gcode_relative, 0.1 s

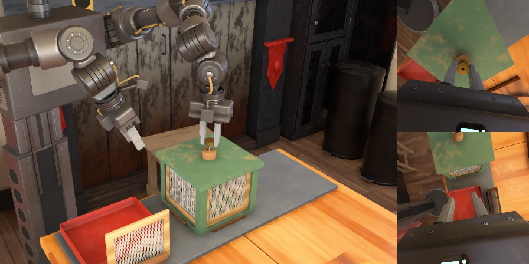R 558 -84 1195, 9 41 -91, 97 -22 0, 40. L 627 129 1136, 0 0 -100, 91 41 0, 27. Base. Camera 1292 -702 1714, -58 68 -46, 75 66 2

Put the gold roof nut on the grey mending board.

T2 G91 G1 X0.9 Y5.4 Z7.1 A0.0 B0.0 C-0.7 S0.0
